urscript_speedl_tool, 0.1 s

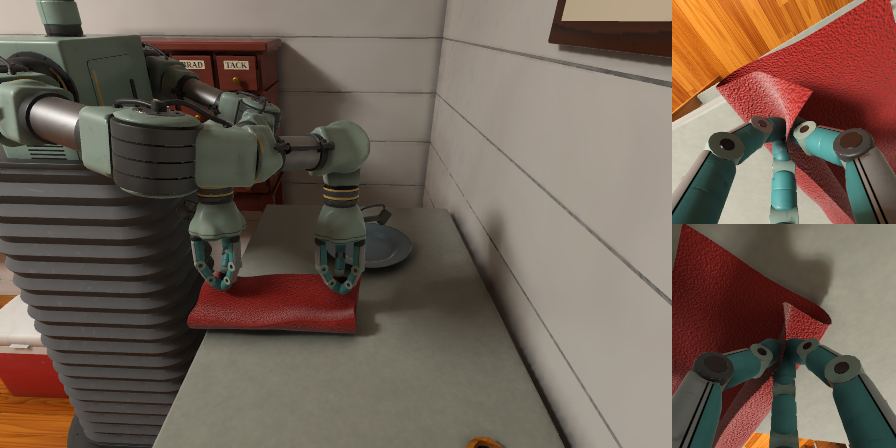R 8 418 558, -1 98 -19, -5 -19 -98, 0, tips 0 -10 148, 7 3 149, -2 1 146. L -203 419 568, 0 98 -20, 5 20 98, 0, tips 0 8 147, 5 -2 148, -4 -2 148. Camera 500, 0 47 88, 100 -1 0

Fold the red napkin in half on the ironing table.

speedl(in_tool([-0.001, -0.099, 0.077, 0.15, 0.01, -0.01]), a=5) # right
rq_move(177) # right
set_thumb([0.000, 0.000, 0.000]) # right
set_index([0.000, 0.000, 0.000]) # right
set_middle([0.000, 0.000, 0.000]) # right
speedl(in_tool([0.001, 0.101, 0.073, -0.18, 0.03, 0.02]), a=5) # left
rq_move(176) # left
set_thumb([0.000, 0.004, 0.010]) # left
set_index([0.000, 0.000, 0.000]) # left
set_middle([0.000, 0.000, 0.000]) # left
